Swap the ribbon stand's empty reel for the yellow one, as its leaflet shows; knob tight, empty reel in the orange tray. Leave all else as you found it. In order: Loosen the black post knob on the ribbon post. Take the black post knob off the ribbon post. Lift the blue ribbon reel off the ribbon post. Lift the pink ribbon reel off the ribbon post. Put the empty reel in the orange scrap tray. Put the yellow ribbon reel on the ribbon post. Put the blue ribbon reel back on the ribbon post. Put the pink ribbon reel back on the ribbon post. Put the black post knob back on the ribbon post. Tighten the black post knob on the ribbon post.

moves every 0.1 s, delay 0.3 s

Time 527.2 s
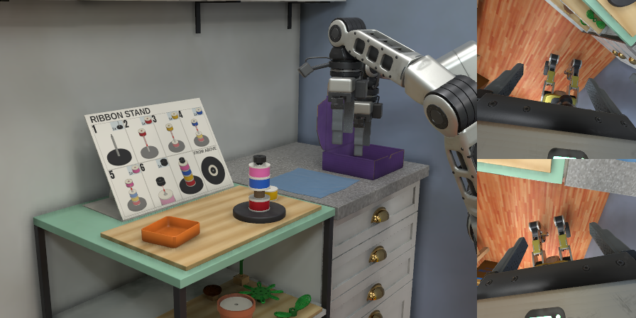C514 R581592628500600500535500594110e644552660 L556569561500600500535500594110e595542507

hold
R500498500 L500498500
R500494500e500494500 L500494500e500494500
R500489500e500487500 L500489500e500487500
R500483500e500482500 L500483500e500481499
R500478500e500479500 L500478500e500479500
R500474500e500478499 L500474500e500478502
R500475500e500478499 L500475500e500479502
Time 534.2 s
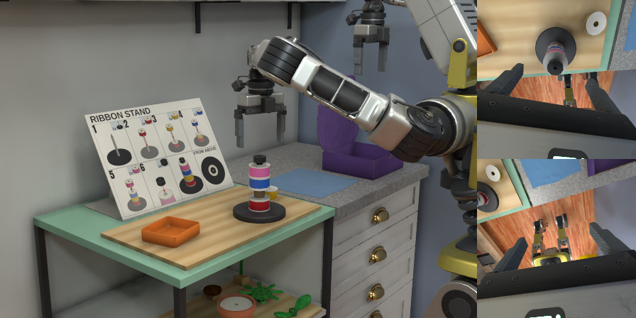C514 R592546667500600500570500572110e663505671 L515586622500600500586500550110e523527550

hold
L499507500500500500460
L498514500500499500460
L499520499500499500460
L500521499500499500479e493514499
L500518500e494514499
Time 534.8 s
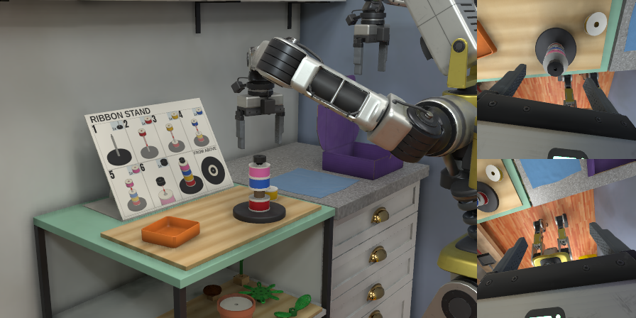C514 R593546667500600500570500572110e663505671 L514588622500600500586500550086e523528550

L500514500
L500507500
hold
hold
L500500500500500500470
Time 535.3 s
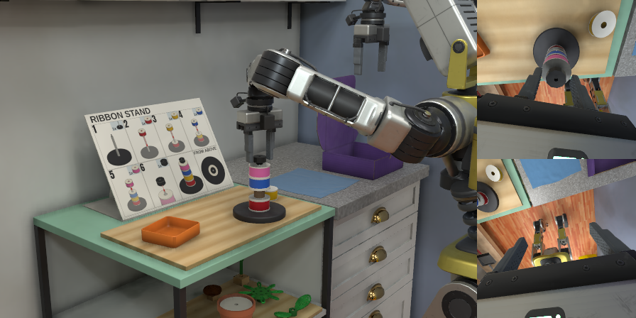C514 R592546667500600500570500572110e663506671 L514597622500600500586500551050e520533550

hold
hold
hold
L500500501500492500500
L500500501500477500500
L500500500500461500500
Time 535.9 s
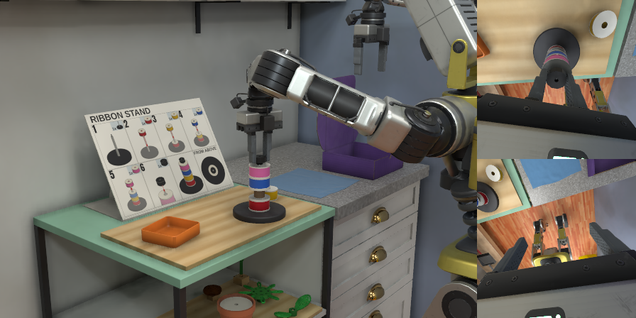C514 R592546667500600500570500572110e663506671 L514597622500600500586500551031e520534550

L500500500500451500500e504491501
L500500500500446500500
L500500500500445500500e502496501
L500500500500445500500
L500500500500445500500
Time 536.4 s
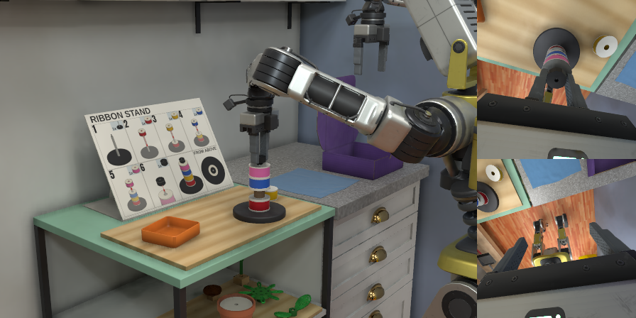C514 R592546667500600500570500572110e663506671 L514597622500600500550500586031e521532551

L501500500500445500500e499502500
L501500500500445500500
L501500500500445500500
L501500500500445500500e500500500
L501500500500445500500
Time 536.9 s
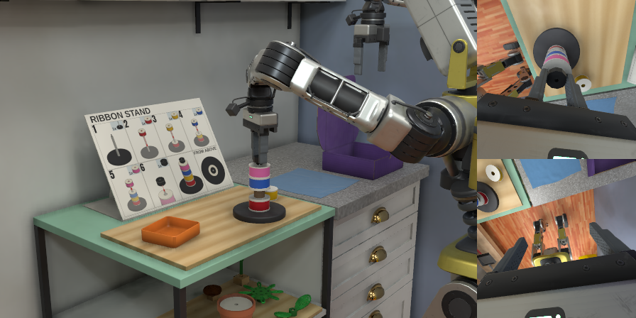C514 R592546667500600500570500572110e663506671 L514597622500600500453500588031e522530551

L501500500500445500500e498503500
L501500500500445500500
L501499500500445500500e500500501
L501499500500445500500e500501500
L501499500500445500500
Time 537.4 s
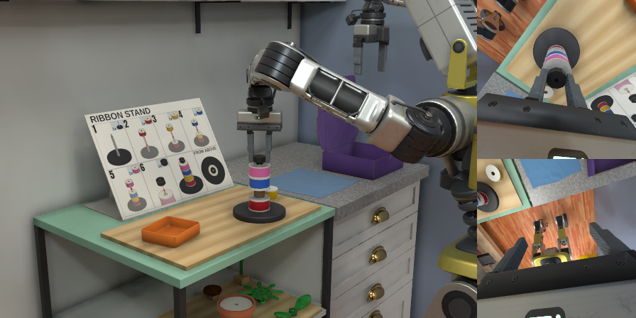C514 R592546667500600500570500572110e663506671 L514597622500600500400500506031e521530551

L501499500500445500500e500500501
L501499500500445500500
L501499500500445499500e500500500
L501499500500445499500e499502500
L501499500500445500500
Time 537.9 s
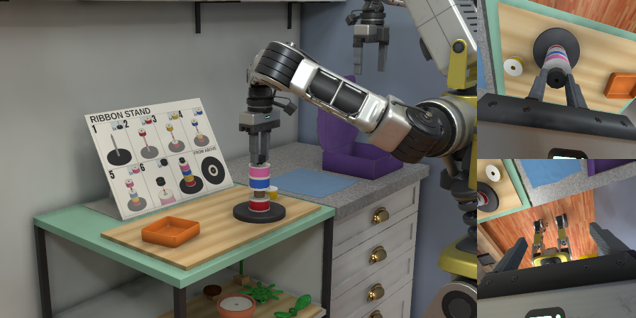C514 R592546667500600500570500572110e663506671 L514597622500600500443500418031e522530551

L501499500500445500500e499501500
L501499500500445500500
L501499500500445500500
L501499500500448500500
L501499500500455500500
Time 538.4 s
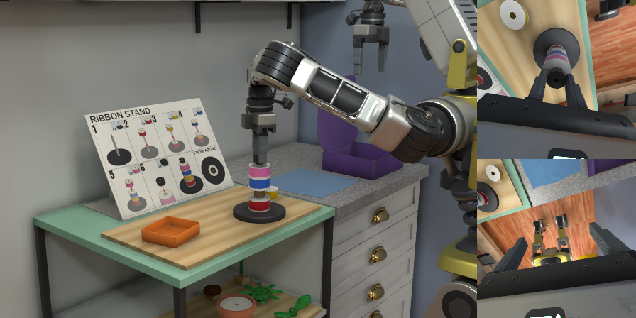C514 R592546667500600500570500572110e663506671 L514597622500600500540500408031e522530551

L501499500500468500500
L501499500500485500500
hold
hold
L501499500500500500513
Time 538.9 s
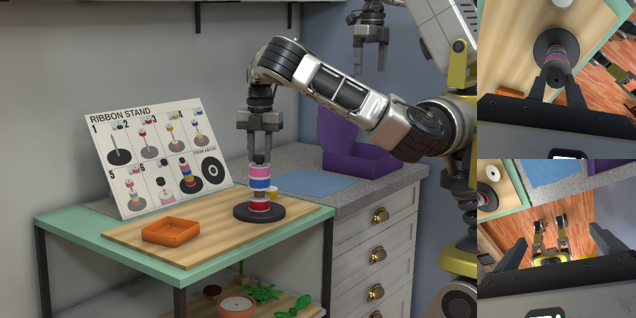C514 R592546667500600500570500572110e663506671 L514597622500600500595500469031e523527552

hold
hold
hold
L499501499500503500500
L500501499500516500500
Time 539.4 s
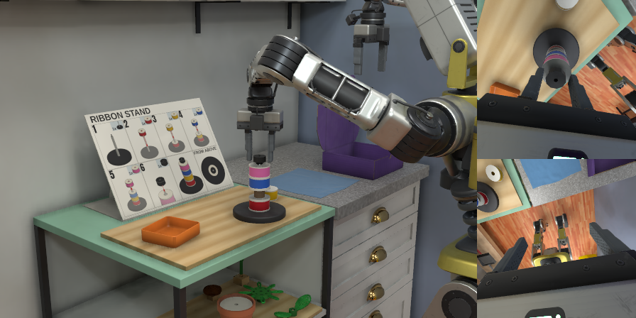C514 R592546667500600500570500572110e663506671 L514597622500600500596500473044e523527552

L500500500500531499500
L500500500500544500500
L499500500500551500500
L500500500500554500500
L500500500500554500500
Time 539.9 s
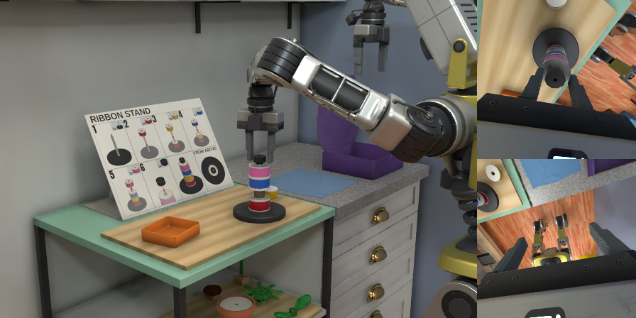C514 R592546667500600500570500572110e663506671 L514597622500600500587500451044e522528551

L500500500500555500500e497506499
L500500500500555500500
L500500501501554500500
L500500500500554500500
L500500500500555500500
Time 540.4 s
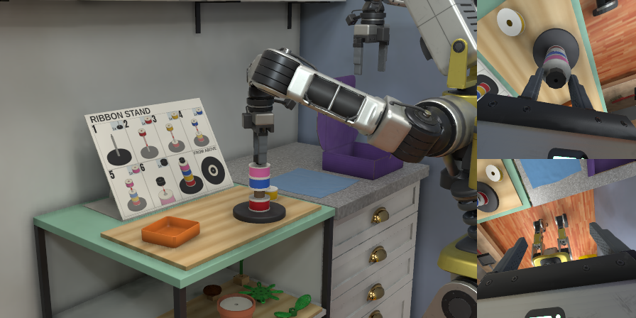C514 R592546667500600500570500572110e663506671 L514597622500600500508500400044e520533550

L500500500500555500500e498505499
L500500500500555500500
L500500500500555500500
L500500500500554500500
L499500500500554500500e499504499
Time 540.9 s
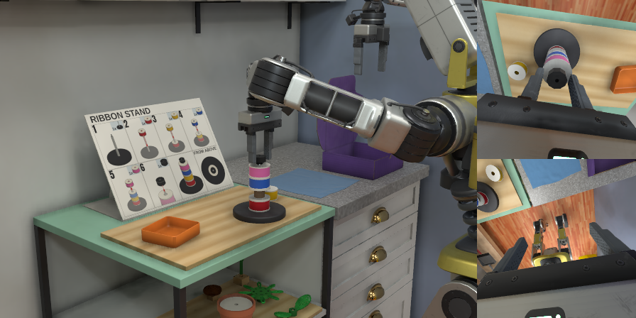C514 R592546667500600500570500572110e663506671 L514597622500600500420500441044e518537550

L500500500500555500500
L500500500500555500500
L500500500500554500500
L500500500500554500500
L500500500500555500500e499503500
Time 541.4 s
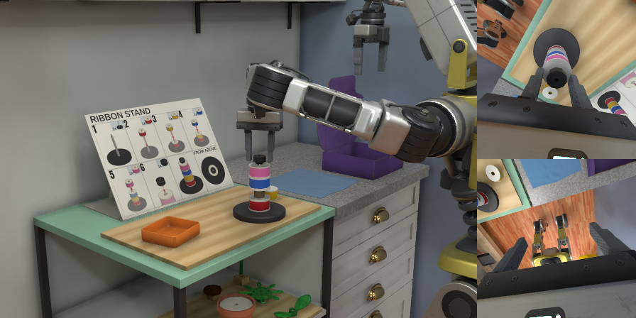C514 R592546667500600500570500572110e663506671 L514597622500600500407500537044e517540550

L500500500500555500500
L500500500500555500500
L500501500500553500500
L500500500500548500500e499503501
L500500500500539500500
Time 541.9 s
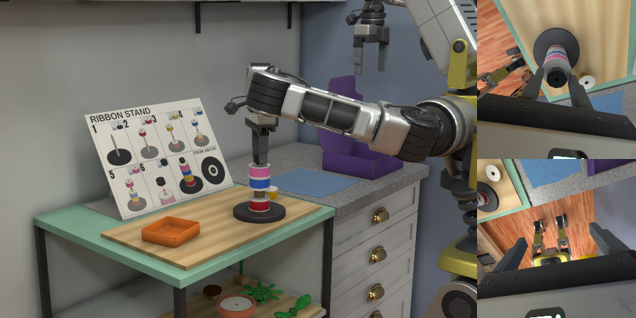C514 R592546667500600500570500572110e663506671 L514597622500600500482500598044e516543549

L500500500500523500500
hold
hold
hold
L500500500500500500476
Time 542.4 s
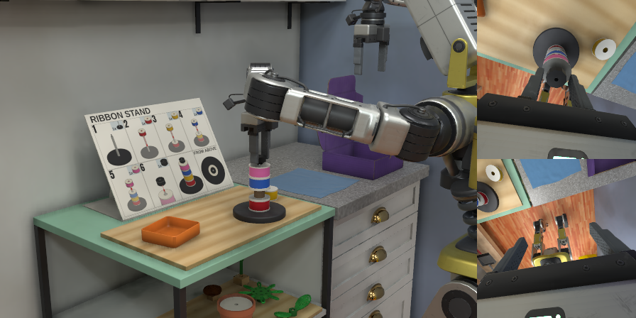C514 R592546667500600500570500572110e663506671 L514597622500600501554500584044e516546549

hold
hold
hold
hold
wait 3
L500500500500492500500
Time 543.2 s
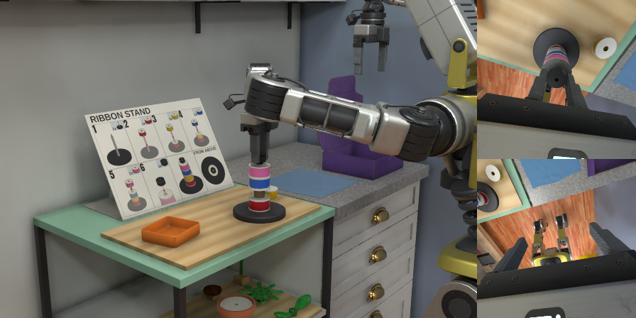C514 R592546667500600500570500572110e663506671 L514597622500600500556500583031e516546549

L500500500500476500500
L500500500500462500500
L500500500500452500500e502493501
L500500500500447500500
L500500500500446500500
L500500500500446500500
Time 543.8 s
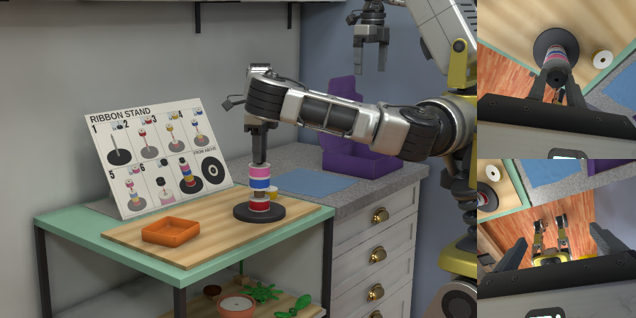C514 R592546667500600500570500572110e663506671 L514597622500600500527500596031e516545549

L500500500500445500500e502493500
L500500500500445500500
L500500499500445499500
L501500499500445499500
L501500499500445500500e503492500
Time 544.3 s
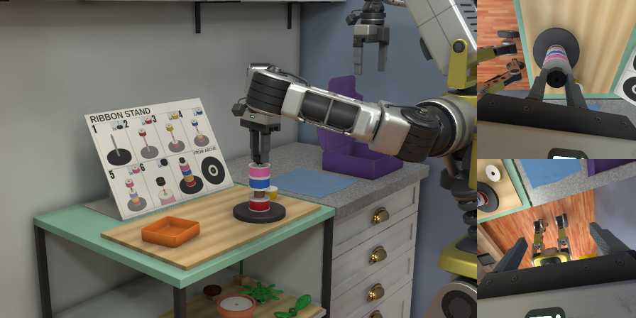C514 R592546667500600500570500572110e663506671 L514597622500600500434500575031e517542549

L501500499500446500500
L501500499500446499500
L501500499500445499500
L501500499500445500500e503492500
L501500499500445500500
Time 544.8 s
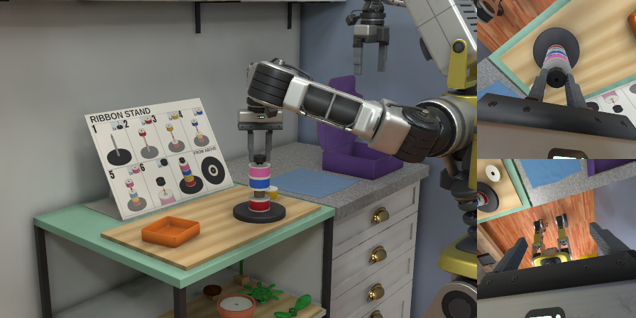C514 R592546667500600500570500572110e663506671 L514597622500600500401500484031e518539550

L501500499500445500500
L501500499500445500500
L501499500500446500500e504490501
L501499500500446500500
L501499500500445500500
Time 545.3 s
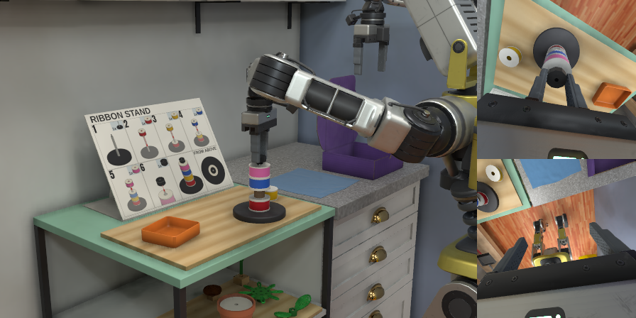C514 R592546667500600500570500572110e663506671 L514597622500600500462500408031e519535550

L501499500500445500500
L501499500500445500500e506489502
L501499500500449500500
L501499500500456500500
L501499500500469500500
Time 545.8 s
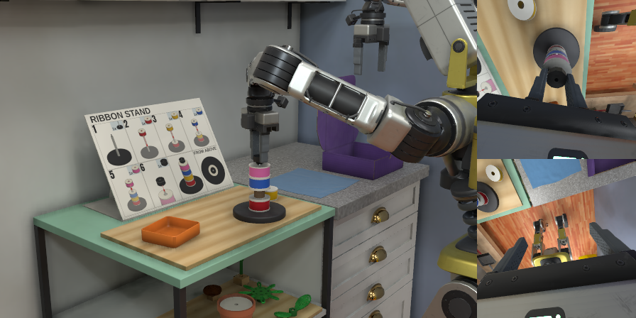C514 R592546667500600500570500572110e663506671 L514597622500600500558500419031e521531551

L501499500500485500500
hold
hold
L501499500500500500513
hold
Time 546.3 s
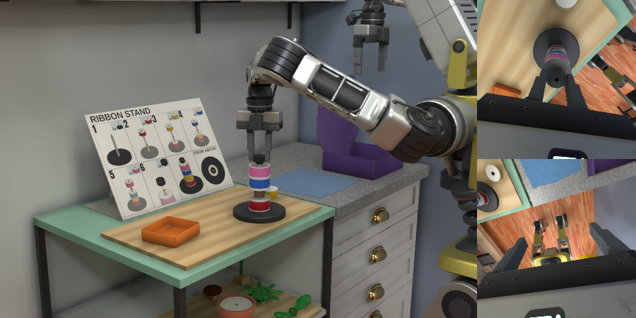C514 R592546667500600500570500572110e663506671 L514597622500600500596500472031e523528551

L501500500500501500500
hold
L499501500500503500500
L499500500500516500500
L500500500500531500500
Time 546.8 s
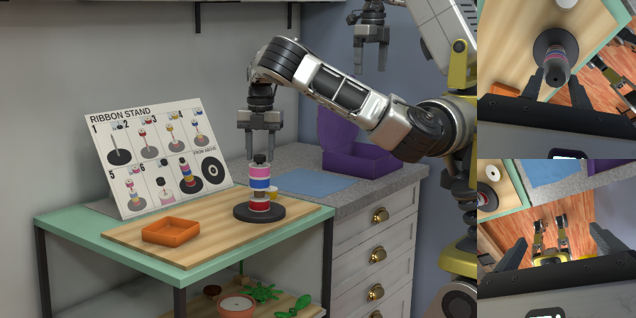C514 R593546667500600500570500572110e663506671 L514596622500600500596500473044e523527551

L500500500500543500500
L500500500500551500500
L499500500500554500500
L500500500500554500500e497506499
L500500500500555500500
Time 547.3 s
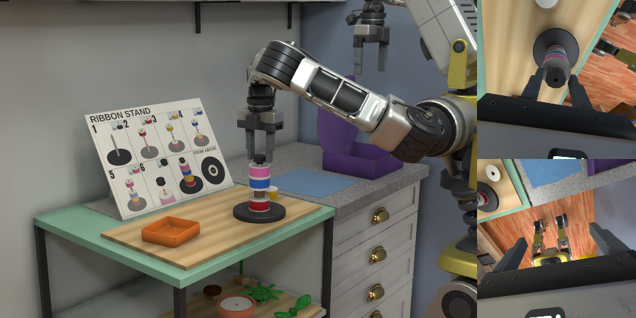C514 R592546667500600500570500572110e663506671 L514596622500600500583500444044e522530551

L500500500500555500500
L500500500500554500500
L500500500500554500500
L500500500500555500500e498505499
L500500500500555500500
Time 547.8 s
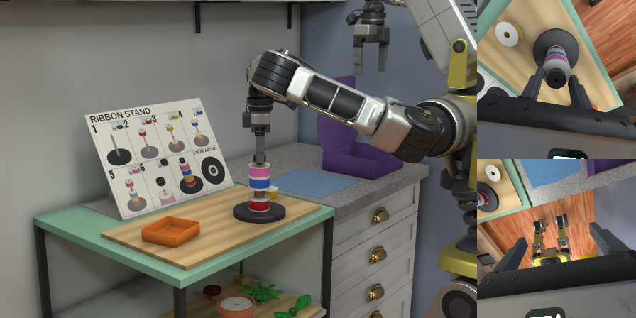C514 R592546667500600500570500572110e663506671 L514596622500600500487500401044e519534550

L500500500501555500500
L500500500500554500500
L500500500500554500500e499503500
L500500500500555500500
L500500500500555500500
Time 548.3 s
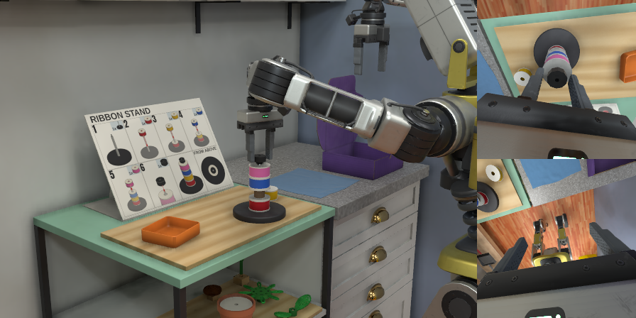C514 R592546667500600500570500572110e663506671 L514596622500600500409500458044e518538550

L500501500500555500500
L500500500500554500500
L500500500500554500500
L500500500500555500500e499503500
L500500500500555500500
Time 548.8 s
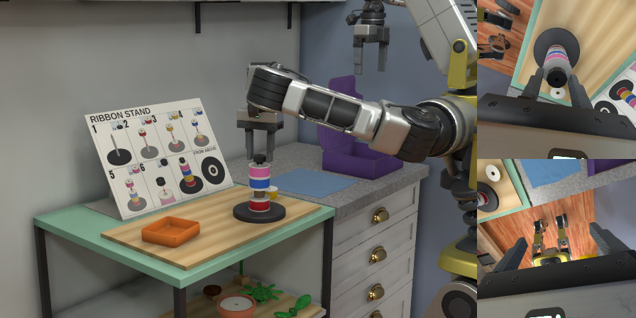C514 R592546667500600500570500572110e663506671 L514596622500600500416500555044e517541549

L500500500500555500500
L500500500500553500500
L500500500500548500500e500501500
L500500500500539500500
L500500500500523500500
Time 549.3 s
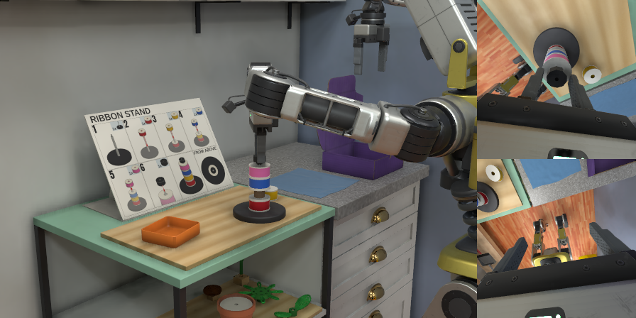C514 R592546667500600500570500572110e663506671 L514596622500600500503500600044e516544549

hold
hold
hold
L500500500500500500476
hold
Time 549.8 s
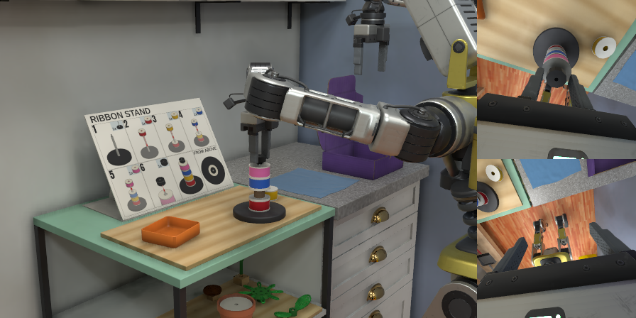C514 R592546667500600500570500572110e663506671 L514597622500600500556500583044e516545549

hold
hold
L500500500500491500500
L500500500500476500500
L500500500500462500500
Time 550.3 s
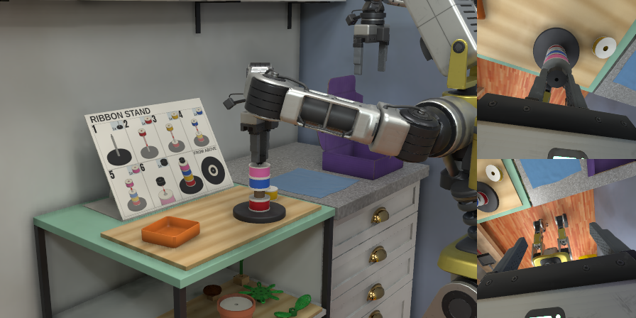C514 R592546667500600500570500572110e663506671 L514597622500600500556500583031e516545549

L500500500500453500500
L500500500500448500500e501495501
L500500500500445500500
L500500500500445500500
L500500500500445500500e502494501
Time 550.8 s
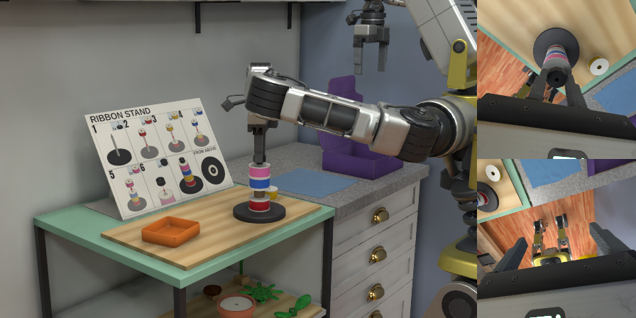C514 R592546667500600500570500572110e663506671 L514597622500600500509500600031e516545549

L500500499500445500500
L500500499500445500500
L500500499500446499500e502493501
L501500499500446499500
L501500499500445500500
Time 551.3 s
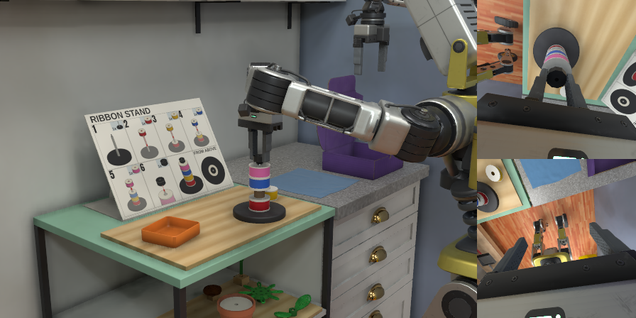C514 R592546667500600500570500572110e663506671 L514596622500600500420499560031e517542549

L501500499500445500500
L501500499500445499500e503492500
L501500499500445499500
L501500499500446500500
L501500499500446500500
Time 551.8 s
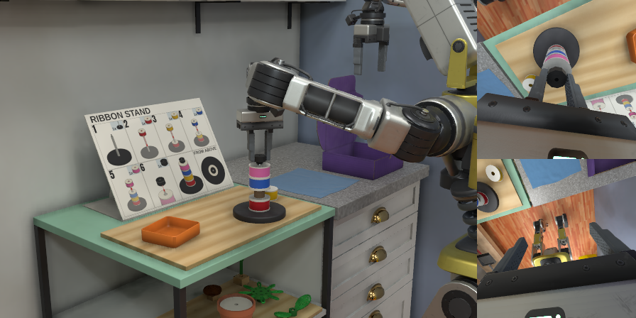C514 R592546667500600500570500572110e663506671 L514596622500600500407500464031e518539550

L501500499500445500500
L501500500500445500500e504491501
L501500500500446500500
L501501500500446500500
L501501500500445500500
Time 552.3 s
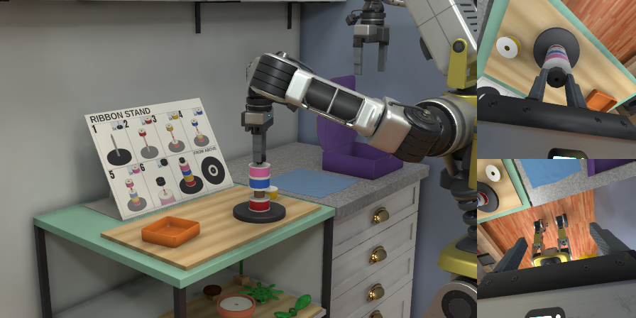C514 R592546667500600500570500572110e663506671 L514596622500600500481500402031e519535550

L501501500500445500500e505490502
L501501500500449500500
L501501500500455500500
L501501500500469500500
L501501500500486500500
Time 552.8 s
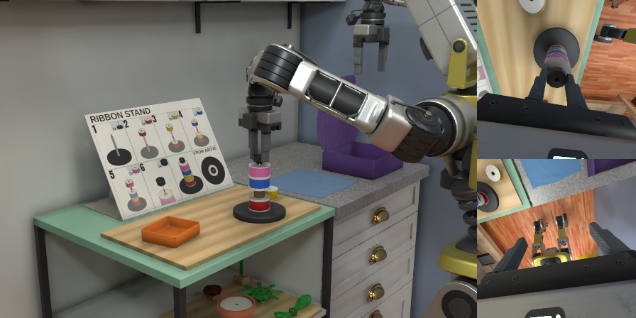C514 R592546666500600500570500572110e663506671 L514596622500600500573500432031e521530551

L501501500500496500500
hold
hold
L500500500500500500500
hold
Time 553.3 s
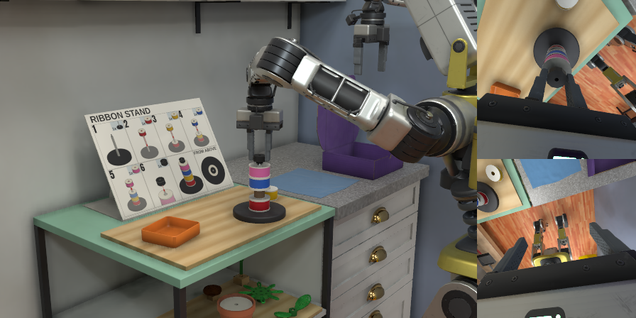C514 R592546667500600500570500572110e663506671 L514596622500600500596500473031e523528551

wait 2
L500500500500501500513
hold
L500500500500500500500
hold
L500500500500506500500
L501500500500521500500
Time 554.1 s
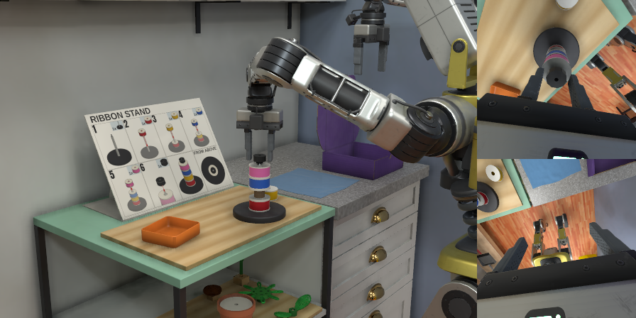C514 R592546667500600500570500572110e663506671 L514596622500600500596500473044e523528551

L501501500500536500500
L501501500500547500500
L500500500500552500500
L500500500500554500500
L499500500500554500500e497506499
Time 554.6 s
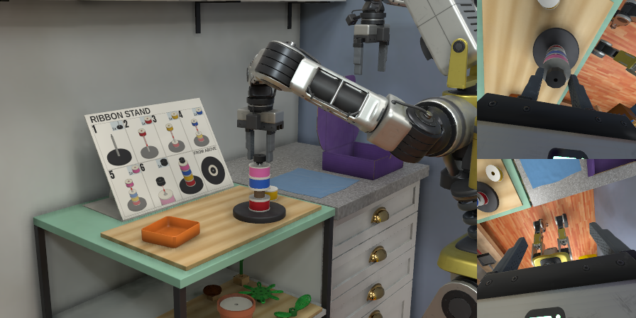C514 R592546667500600500570500572110e663506671 L514597622500600500580500439044e522530551

L500500500500555500500
L500500501500555500500
L500501500500554500500
L500500500500554500500
L500500500500555500500e498505499
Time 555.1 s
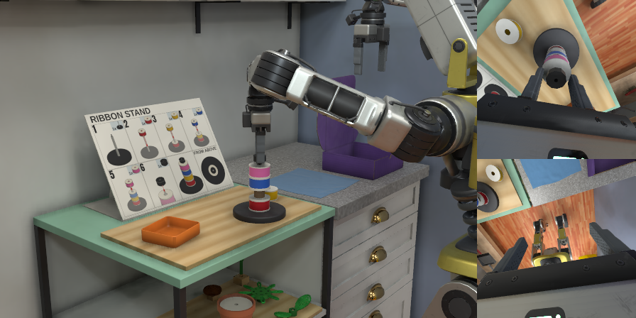C514 R592546667500600500570500572110e663505671 L514596622500600500502500400044e520534550

L500500500500555500500
L500500500500554500500
L500500500500554500500
L500500500500555500500e499504499
L500500500500555500500
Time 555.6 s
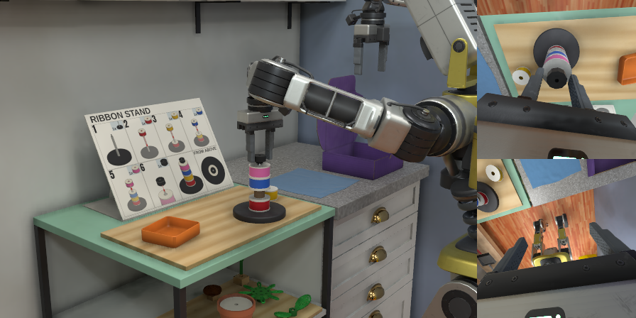C514 R592546667500600500570500572110e663505671 L514596622500600500411500454044e518538550

L500500500500555500500
L500500500500555499500
L500500500500554500500
L500500500500554500500e499503500
L500500500500555500500
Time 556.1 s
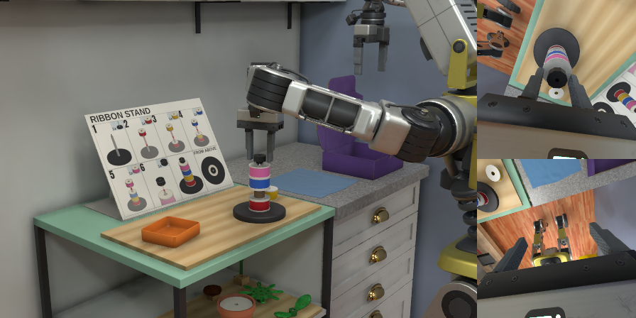C514 R592546667500600500570500572110e663506671 L514597622500600500414500552044e517541549

L500500500500555500500
L500501500500554500500
L500500500500552500500e499503500
L500500500500546500500
L500500500500535500500
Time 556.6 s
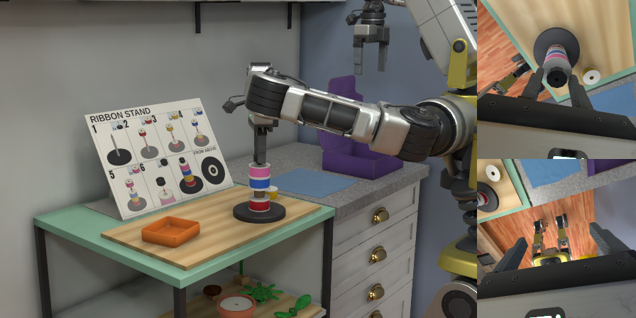C514 R592546667500600500570500572110e663506671 L514596622500600500498500600044e516544549

L500500500500518500500
hold
hold
L500500500500500500476
hold
